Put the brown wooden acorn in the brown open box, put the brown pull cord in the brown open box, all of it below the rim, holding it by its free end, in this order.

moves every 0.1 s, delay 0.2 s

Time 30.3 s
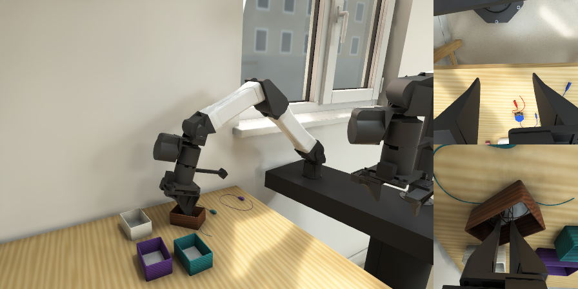C516 R477604423471595489550505413014 L597572380502600502559500419075

R498463499
R497457498
R497462498
R500470499
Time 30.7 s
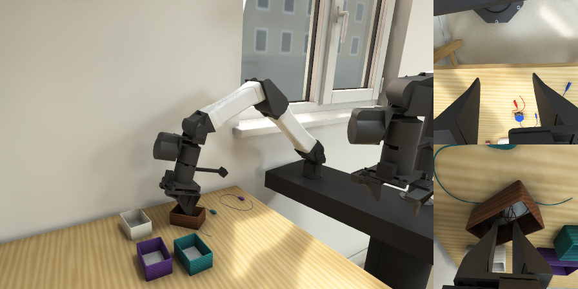C516 R477602423472595489550505413022 L597572380502600502559500419075

hold
hold
hold
hold
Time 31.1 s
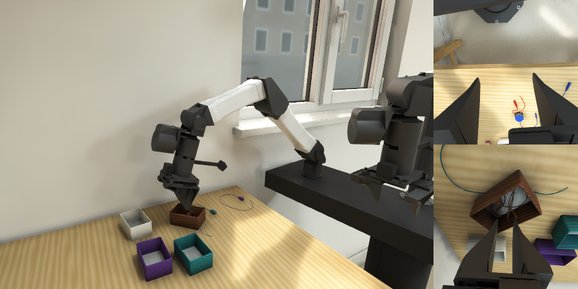C516 R476597423472595489550505413022 L597572380502600502559500419075

hold
R497480498
R497481498500500503485
R500491499500495499500
R504503501500488494500
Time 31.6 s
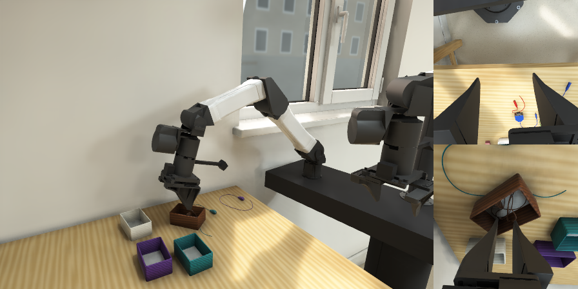C516 R477597423473596489550504413022 L597572380502600502559500419075

R507511501500481490500
R511520502500475486500
R514526502501473484500
R516528504501472483497
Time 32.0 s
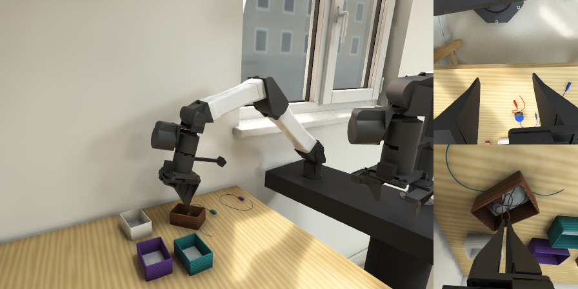C516 R477595423475596487556504417004 L597572380502600502559500419075

R515523505501473483500
R512519504499473485507
R509521502499478488500
R508528501498483491500
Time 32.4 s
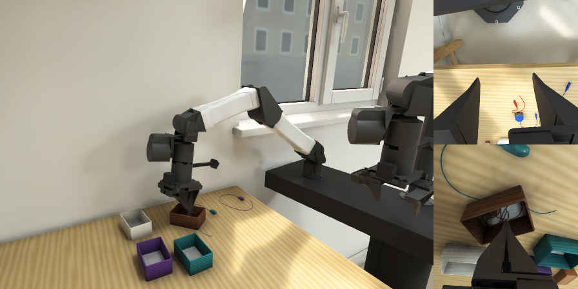C516 R479601423490598485574497432000 L597572380502600502559500419075

R508528501499488493500
hold
hold
hold
